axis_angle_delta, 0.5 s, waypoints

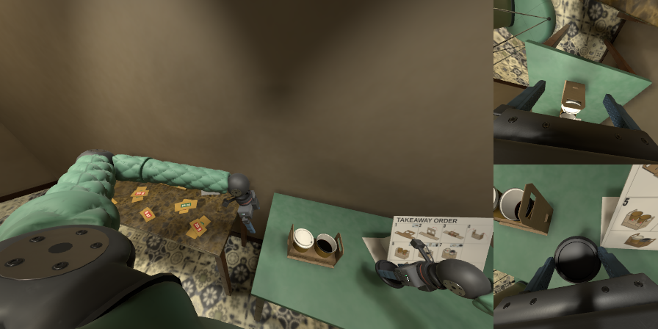R 596 -334 180, 31 26 -91, 66 -75 0, 81. L 523 204 234, 9 -32 -94, 96 27 0, 110. Base. Camera 137 39 876, 69 36 -63, 47 -89 0

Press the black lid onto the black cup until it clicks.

right position: 3.4 18.5 3.1; rotation: 0.00 -0.01 1.00 24.4; gripper: 7.7
left position: 0.0 0.1 0.0; rotation: -0.90 0.30 -0.31 0.1
base: 0.0 0.0 0.0
